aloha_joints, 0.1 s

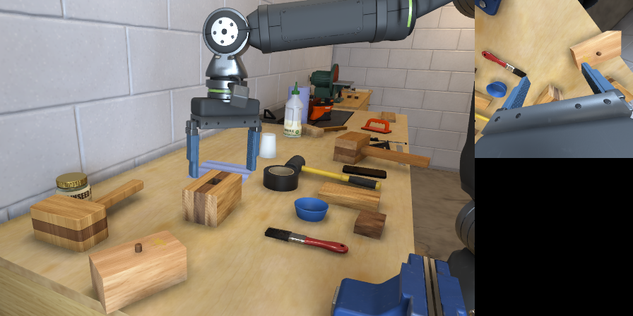R joints -19 19 79 4 82 54, 490 176 1119, -2 7 -100, 58 81 4, 104. Camera 232 673 1318, 40 -86 -31, -90 -43 3
[-0.327, 0.332, 1.380, 0.069, 1.426, 0.934, 0.95]

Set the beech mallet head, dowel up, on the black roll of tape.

[-0.330, 0.366, 1.354, 0.088, 1.408, 1.090, 0.95]
